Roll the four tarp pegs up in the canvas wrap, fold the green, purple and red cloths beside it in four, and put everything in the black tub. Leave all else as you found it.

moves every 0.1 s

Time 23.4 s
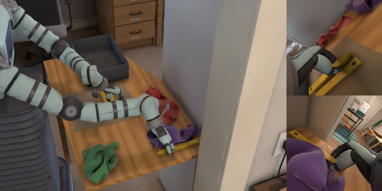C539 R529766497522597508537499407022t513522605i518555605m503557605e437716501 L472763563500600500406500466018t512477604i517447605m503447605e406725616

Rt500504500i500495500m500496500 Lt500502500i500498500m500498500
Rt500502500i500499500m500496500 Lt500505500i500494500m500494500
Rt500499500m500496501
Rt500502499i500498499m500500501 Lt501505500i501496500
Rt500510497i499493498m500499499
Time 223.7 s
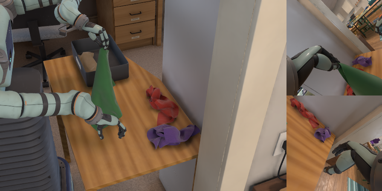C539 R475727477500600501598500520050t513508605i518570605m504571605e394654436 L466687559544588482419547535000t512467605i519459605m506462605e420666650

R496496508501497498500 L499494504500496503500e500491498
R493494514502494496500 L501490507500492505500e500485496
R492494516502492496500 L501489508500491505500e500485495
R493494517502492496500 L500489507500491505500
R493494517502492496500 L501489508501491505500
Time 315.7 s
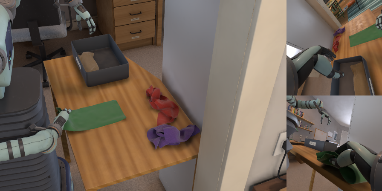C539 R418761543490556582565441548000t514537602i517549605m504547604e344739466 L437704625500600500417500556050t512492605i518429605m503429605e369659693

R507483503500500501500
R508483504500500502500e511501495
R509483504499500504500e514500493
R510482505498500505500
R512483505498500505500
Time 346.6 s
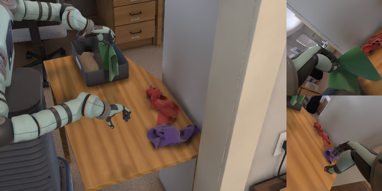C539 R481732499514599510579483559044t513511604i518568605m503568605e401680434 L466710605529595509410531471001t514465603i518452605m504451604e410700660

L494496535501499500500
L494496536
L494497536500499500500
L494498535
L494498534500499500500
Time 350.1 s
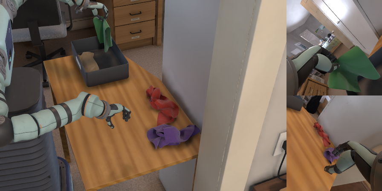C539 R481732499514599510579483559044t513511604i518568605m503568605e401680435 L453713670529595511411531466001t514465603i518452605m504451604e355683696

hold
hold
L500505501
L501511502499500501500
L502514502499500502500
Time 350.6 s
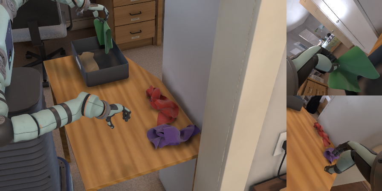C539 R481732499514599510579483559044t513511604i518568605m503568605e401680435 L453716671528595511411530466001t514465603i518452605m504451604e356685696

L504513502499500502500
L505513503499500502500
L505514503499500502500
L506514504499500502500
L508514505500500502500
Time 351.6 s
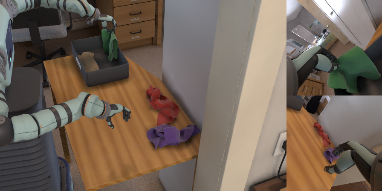C539 R481732499514599510579483559044t513511604i518568605m503568605e401680435 L462734675519598507409521465001t514465603i518452605m504451604e363696693

L492509498500500501500
L486508495500500501500
L482507493499500501500
L480507493499500502500
L479508493
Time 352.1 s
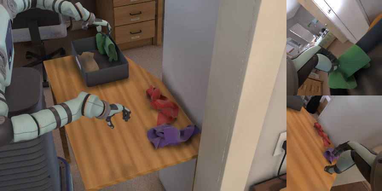C539 R481732499514599510579483559044t513511604i518568605m503568605e401680435 L453739671517598507408518465001t514465603i518452605m504451604e358696694

L480509493499500502500
L481509493
L481509493
L481509493500500502500
L482509493
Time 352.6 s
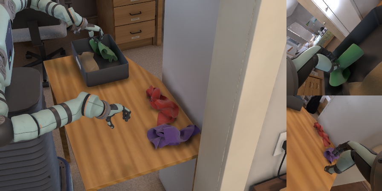C539 R481732499514599510579483559044t513511604i518568605m503568605e401680435 L443745668514599506408515465001t514465603i518452605m504451604e351696694

L483509493499500502500e493498501
L483509494498500502500
L484508495499500503500
L485508495499500503500
L486508495499500503500
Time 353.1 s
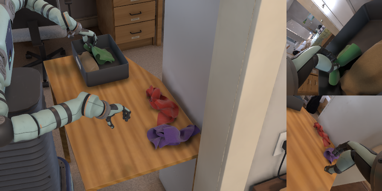C539 R481732499514599510579483559044t513511604i518568605m503568605e401680435 L435750664510599504407511465001t514465603i518452605m504451604e347696695

L489507496499500503500
L493507498499500503500
L496507499499500503500
L499506500499500503500
L502506501499500502500t501484493
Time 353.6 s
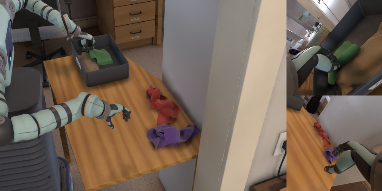C539 R481732499514599510579483559044t513511604i518568605m503568605e401680435 L432754663505600502407505464001t514465603i518452605m504451604e346697694

L504505502499500502500
L503502501
hold
L499499500
hold
hold
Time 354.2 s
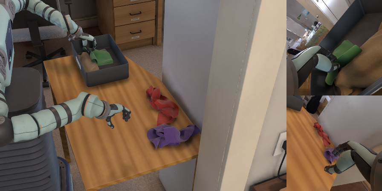C539 R481732499514599510579483559044t513511604i518568605m503568605e401680435 L433756664503600502407503464001t514465603i518452605m504451604e348698694

L501501502500500498500
L502504503501500497500
L502505502501500497500
L502505502501500497500
L502505501501500497500
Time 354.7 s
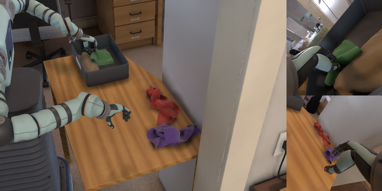C539 R481732499514599510579483559044t513511604i518568605m503568605e401680435 L435759665508600503407509465001t514465603i518452605m504451604e347701693

L501504501
L501503501501500499500
L501502500t501486494i499511496
L501500500500500499500t500488495i499509497m500504499
L501499501t500489496i500509497m500503499
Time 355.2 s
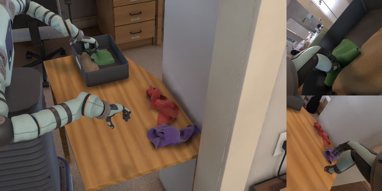C539 R481732499514599510579483559044t513511604i518568605m503568605e401680435 L436760665510599504407510465001t514466603i517452605m504451604e347703692

L501498501t500493498i500506498m499502500
L502498501t499501500i501500500m499499500
L502498501t499508501i500495501m500496501
L502498501t499507501i500496501m500498501
L501497501t499510500i500493500m500494500
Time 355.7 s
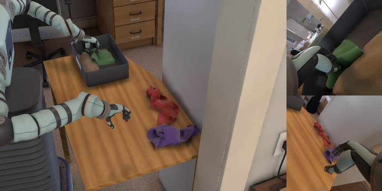C539 R481732499514599510579483559044t513511604i518568605m503568605e401680435 L437760666510599504407510465010t513471604i518449606m503448605e347704692

L501497501t500503500i500498500m500499500
L501497501t500506500i500494500m500494500
L500497500t500502500i500498500m500498500
L497495500t500506500i500494500m500494500
L495493499t500502500i500499500m500499500
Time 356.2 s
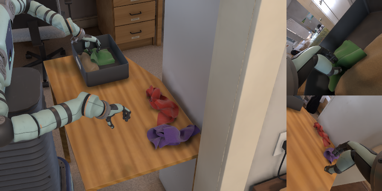C539 R481732499514599510579483559044t513511604i518568605m503568605e401680435 L438759666510599504407511465025t513479604i518442606m503442605e348703693

L492492497t500505500i500495500m500495500
L490489497t500502500i500498500m500498500
L491487497t500505500i500495500m500495500
L492486497t500502500i500498500m500498500
L493484497t500503500i500497500m500497500
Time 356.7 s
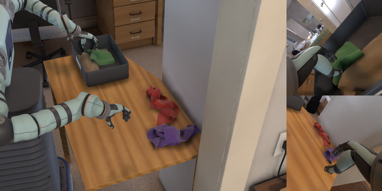C539 R481732499514599510579483559044t513511604i518568605m503568605e401680435 L433753664510599504407511465034t512484604i518437606m503437605e345698694

L495480497
L497477497t500503500i500498500m500498500
L497475496
L497474495i500499500m500499500
L498475495t500502500i500499500m500499500
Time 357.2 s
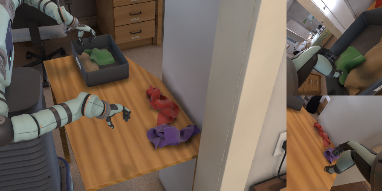C539 R481732499514599510579483559044t513511604i518568605m503568605e401680435 L432740662510599504407511465039t512486604i518435606m503435606e345690696

L499476493500502500500
L499478490500505500500i500499500m500499500
L500478487500507500500
L501478484500507501500t501501500i500498500m500499500
L502479480500507501500m500499500
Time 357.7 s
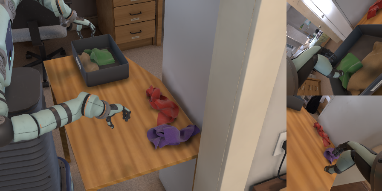C539 R481732499514599510579483559044t513511604i518568605m503568605e401680435 L433729655509599503404510474042t513488604i518433606m503434606e348683697

L503480476499507500500m500499500
L503479473499507500500t500501500m500499500
L504480472500506501500i500499500m500499500
L505481469500506501500t500501500
L505482470499506500500
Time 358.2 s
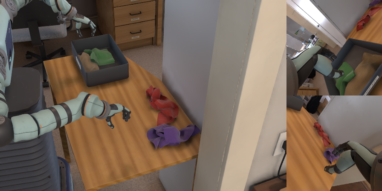C539 R481732499514599510579483559044t513511604i518568605m503568605e401680435 L435719641509600502402509485044t513489604i518432606m503432606e361685695

L503488481499504500500
L500495493500502500500
hold
hold
hold
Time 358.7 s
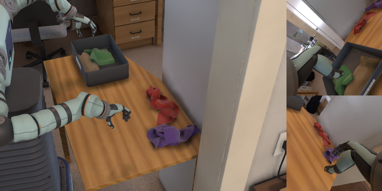C539 R481732499514599510579483559044t513511604i518568605m503568605e401680435 L436717636509600502401509489044t513489604i518432606m503432606e366686694

R499499500
hold
L499499501
L499499501
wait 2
R518503498503500496500t500499500i500501500m500501500
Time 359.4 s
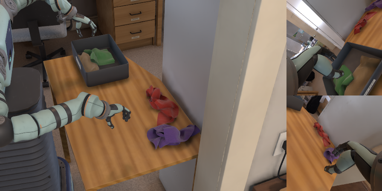C539 R482732499515598511579482559044t513511604i518568605m503568605e401680435 L436717637509600501401509489044t513489604i518432606m503432606e366686694

R537508497506500492500t500498500i500502500
R542511497507500491500m500501500
R541511497507500490500t500498500i500502500m500502500
R538511498507501490500
R534511499506501490500
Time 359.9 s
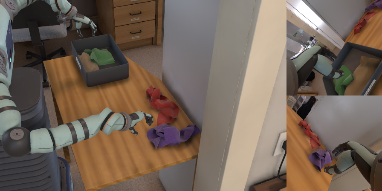C539 R505738498530592524574462555049t513509604i518570605m503570605e408698442 L436717637509600501401509489044t513489604i518432606m503432606e366686694

R530510500506500489500t500499500
R527510500507500489500t500498500i500501500m500501500
R524510500507501490500
R520511501506501491500i500502500m500501500
R517511503505501492500m500501500
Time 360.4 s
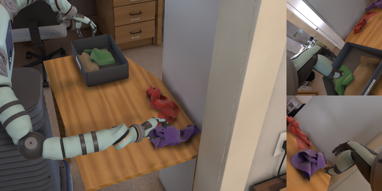C539 R519745499545582534566443549052t512507604i518572605m503571605e413716454 L436717637509600501401509489044t513489604i518432606m503432606e366686694

R515511504504501494500m500501500
R513510504503501495500
R511509505503500495500t500499500m500501500
R509510507503500495500
R508510507503501496500t500499500i500501500m500501500
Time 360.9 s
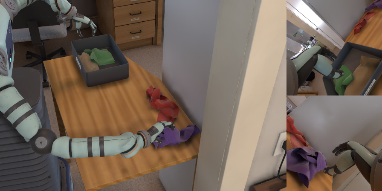C539 R526751502552575540561434545053t512506604i518572605m503572605e418725468 L436717637509600501401509489044t513489604i518432606m503432606e366686694

R505510508502501496500
R501509508502500496500
R500505505
hold
hold
hold
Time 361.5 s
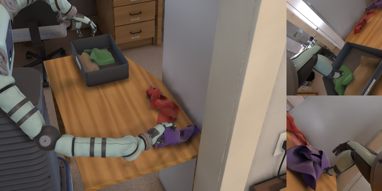C539 R527755505555572541558431543054t512506604i518573605m503573605e419728475 L436717637509600501401509489044t513489604i518432606m503432606e366686694

hold
hold
R499497499
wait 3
R492497501500499500500t500501500i500499500m500499500
R486496501500498500500t500502500i500497500m500497500
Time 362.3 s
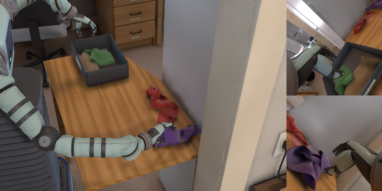C539 R526754505555573541558431544054t512506604i518573605m503573605e418728474 L436717637509600501401509489044t513489604i518432606m503432606e366686694

R484496502500497500500t500505500i500496500m500498500
R485496504500496500500t500502500m500498500
R486498505500497501500t500503500i500497500
R488499507500497501500t501509500i500494500m500496500
R489500509500495500500t500501500i500499500m500499500
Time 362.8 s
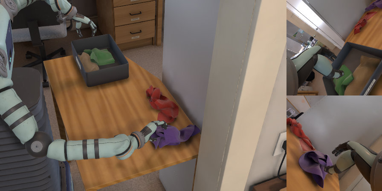C539 R519754506552573544556432547047t513510604i518568605m503570605e412730469 L436717637509600501401509489044t513489604i518432606m503432606e366686694

R490502511500494500500t500506500i500496500m500497500
R490505514499494501500t499500500i500499500
R490506516499494501500t500503500i500498500m500499500
R492505516500494500500t501509498i500494499m500496499
R494504514500494500500t500500499i500500501m500499500
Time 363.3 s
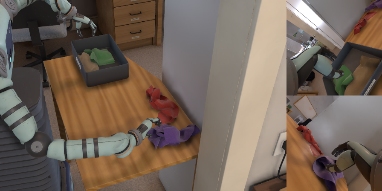C539 R514756514547574548551433553037t513515605i518564605m503567605e412732471 L436717637509600501401509489044t513489604i518432606m503432606e366686694

R497503512t500504499i500497500m500498500
R500501511t499497501i500501501m500498501
R504499511t500501501i500498500m500499500
R506499510t500505499i500495499m500498499
R507499509t500499500i500500499m500498500
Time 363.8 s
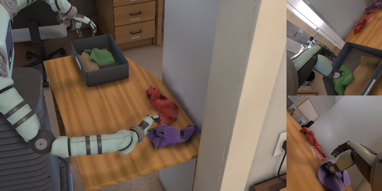C539 R515758521545574550549433556030t513519604i518560605m504563605e414732475 L436717637509600501401509489044t513489604i518432606m503432606e366686694

R508499508i500501500
R506499506
R503499504
R501499502
hold
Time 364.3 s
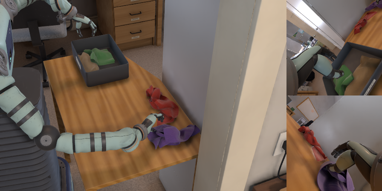C539 R518759524545574550549433556032t513517604i518561605m504562605e418731478 L436717637509600501401509489044t513489604i518432606m503432606e366686694

hold
Rt500502500i500498500m500497500
R499499499t500503500m500499500
Rt501510499i500494499m500497499
Rt500501500i500499500m500499500
Rt500506499i500496499m500496499
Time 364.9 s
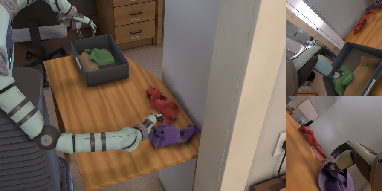C539 R518759524545574550549433556023t513522604i518557605m504559605e418731479 L436717637509600501401509489044t513489604i518432606m503432606e366686694

R498499499t499499501i500500501m500499501
R498499498t500501500i500499500m499500500
R498499498t501507498i500495499m500498499
R497499498t500503500i500496500m500495500
R497499498t500502501e501497497
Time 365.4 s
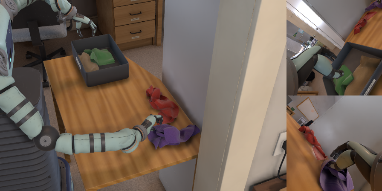C539 R517759523545574550549433556014t513527603i518553605m503556605e417731478 L436717637509600501401509489044t513489604i518432606m503432606e366686694

R497499498i500498501m500496501e502497497
Rt500502500i500496500m500495500e501499499
R498499498i500499500m500499500
Rt500508498i500495499m500497499
Rt500501500i500498500m500498500
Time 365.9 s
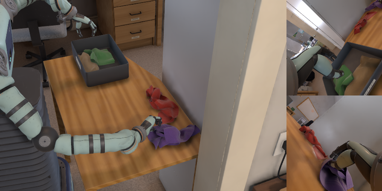C539 R517760522545574550549433556006t513531604i518549605m503550605e417731477 L436717637509600501401509489044t513489604i518432606m503432606e366686694

Rt500501500m500499500
Rt500507498i499495498m500497499
Rt501515494i499490495m500494497
Rt502517493i499489495m500493497
hold
Rt501513494
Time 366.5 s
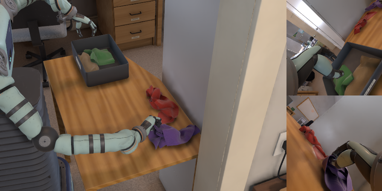C539 R517760522545574550549433556000t513535602i517546604m503545603e417731477 L436717637509600501401509489044t513489604i518432606m503432606e366686694

hold
Rt501513494i500490496
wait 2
Rt501514494i499489496
hold
R499493498499500501500
R499483495498500502500m501497499
R499475494498501503500
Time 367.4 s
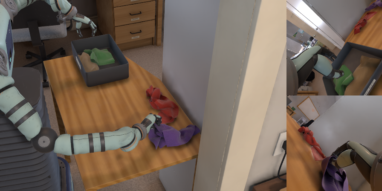C539 R517755521543576548551435557000t513535603i517545604m504545603e417729474 L436717637509600501401509489044t513489604i518432606m503432606e366686694

R498472494497501503500m500496499
R497472495497501502500
R497473496497501502500t502515494
R497472497497500503500i500489496
R496471498498500503500
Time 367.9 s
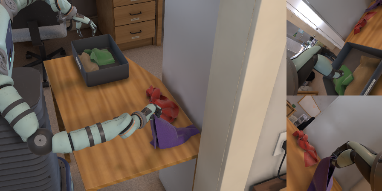C539 R516741518540581543555441559000t513535603i517545605m503544604e418720463 L436717637509600501401509489044t513489604i518432606m503432606e366686694

R494471499498501503500i500488495m501496498
R493470499497501503500t502516493
R492469500497501503500
R491468501497501503500
R490467503497500503500
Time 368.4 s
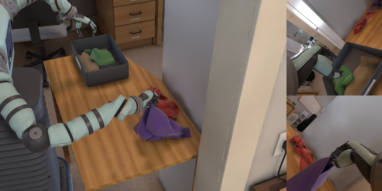C539 R512725518536585537560448561000t514535603i518545605m504544604e419706453 L436717637509600501401509489044t513489604i518432606m503432606e366686694

R488468503497500503500
R487468503497501503500
R486468504497501504500
R486469505497501504500
R485469505497500503500
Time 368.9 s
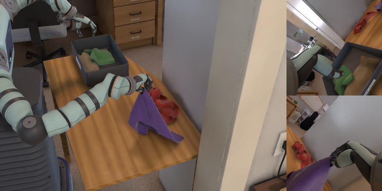C539 R505708520532590531564456563000t514535603i518545605m504544604e420691448 L436717637509600501401509489044t513489604i518432606m503432606e366686694

R485470506496500503500
R484471508496501504500
R482471512496501505500
R480471515496501505500
R479471518496501504500
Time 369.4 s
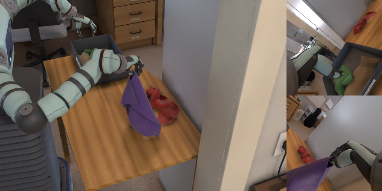C539 R497695525525594524568465565000t514536603i518545605m504544604e421679447 L436717637509600501401509489044t513489604i518432606m503432606e366686694

R478473520496501504500
R478474521496501504500
R479476521496501505500
R481479520496501505500
R483482519496501504500
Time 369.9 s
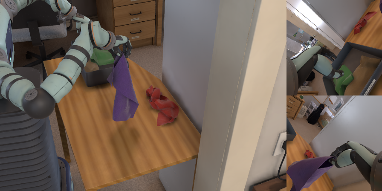C539 R485681537518597515572477565000t514536603i518545605m504544604e427669452 L436717637509600501401509489044t513489604i518432606m503432606e366686694

R485485518497501503500
R487488515499501502500
R488490514500500502500
R489491513
R490492512499500501500
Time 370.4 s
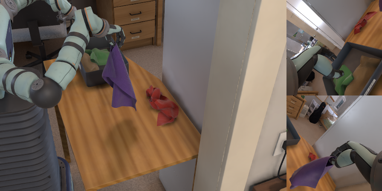C539 R479676545514598513573481565000t514536603i518545605m504544604e432664458 L436717637509600501401509489044t513489604i518432606m503432606e366686694

R491493512
R492494512
R492495512499499501500
R494497508
R497498503500500500500
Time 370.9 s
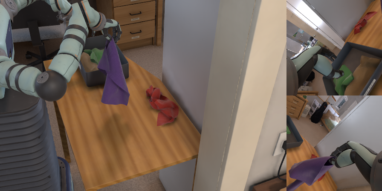C539 R475674551513599511573483566000t514536603i518545605m504544604e435662463 L436717637509600501401509489044t513489604i518432606m503432606e366686694

hold
hold
hold
hold
hold
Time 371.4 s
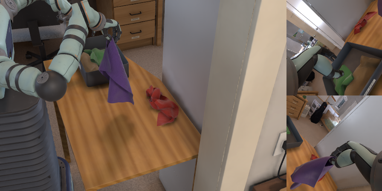C539 R475674551513598512573483566000t514536603i518545605m504544604e435662463 L436717637509600501401509489044t513489604i518432606m503432606e366686694

R499499500
hold
hold
hold
hold
